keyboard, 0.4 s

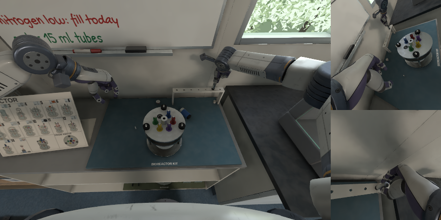R 296 460 604, 1 100 1, 50 -1 87, 9, tips 16 33 124, 24 57 125, 7 57 125, -10 41 58, -21 41 53. L -216 339 346, 0 100 0, -76 0 -65, 22, tips 15 -21 125, 15 -73 126, 6 -43 74, -10 -40 66, -21 -39 60. Base. Head 0 50. Camera 1434, 0 77 64, 100 0 0

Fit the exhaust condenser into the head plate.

R> a1 r53 s1 x9 ring 0 1 -1 little 0 1 -1 L> x1
